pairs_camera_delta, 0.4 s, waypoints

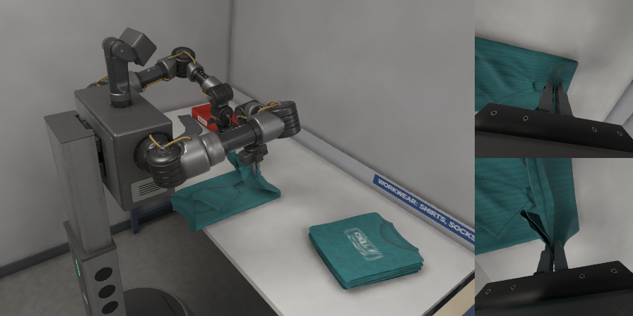R 76 53 1573, 14 75 64, 80 -47 38, 5. L -31 -35 1697, 16 74 65, 79 -49 36, 7. Base. Camera 1046, 6 -84 -53

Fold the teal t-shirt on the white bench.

R: position x=+0 y=+0 z=+0 rotation rx=+0.0 ry=+0.1 rz=-0.1 grip=-5 | L: position x=+0 y=+0 z=+0 grip=+1 | base forward=-103 left=+0 turn_left=+0.0
